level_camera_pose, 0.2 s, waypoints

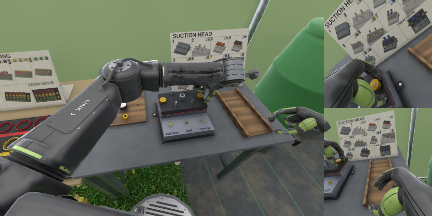R 420 410 275, -71 70 9, 10 -2 99, 37, tips 15 21 124, 23 73 125, 7 73 125, -10 40 66, -21 39 59. L 186 412 424, -1 100 0, 17 1 -98, 36, tips 15 -24 124, 23 -71 125, 5 -79 127, -10 -41 66, -21 -39 60. Base. Head 10 49. Camera 514, 0 76 66, 100 0 0
R605602319429570509510498599037t500500500i500500500m500500500r500500500l500500500 L547603356499600500517501402036t500500500i500500500m500500500r500500500l500500500 B500500500 E500500

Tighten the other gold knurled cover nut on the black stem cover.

R605603318429570509510498599037l499500499 L546603358499600500516500401031i500503499m502510498r500500499 B500499499
